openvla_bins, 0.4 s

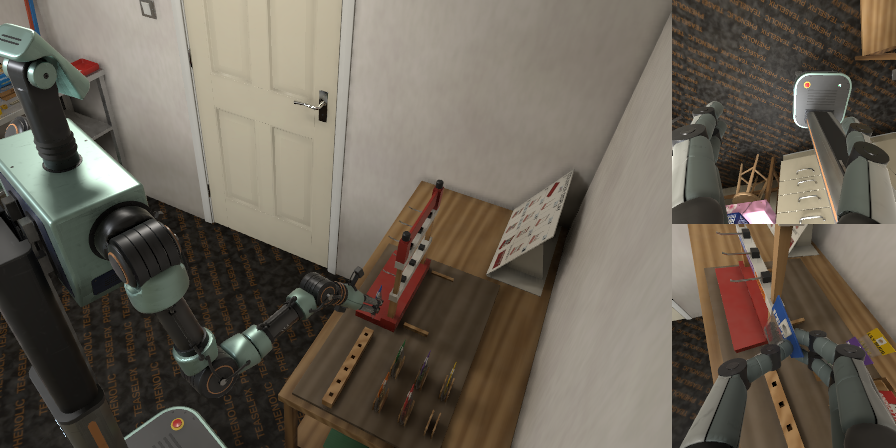R 99 214 1446, 61 23 76, 67 37 -65, 0, tips 0 1 141, 12 16 146, -12 16 147. L -585 91 1581, -8 73 68, 66 55 -51, 126, tips 0 75 145, 12 -74 147, -12 -74 147. Base. Camera 1329, 5 -75 -66

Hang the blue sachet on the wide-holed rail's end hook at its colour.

87 109 177 133 119 148 1 128 128 128 128 128 128 128 128 128 128 128 128 128 128 128 255 128 128 128 128 128 128 128 128 128 128 128 128
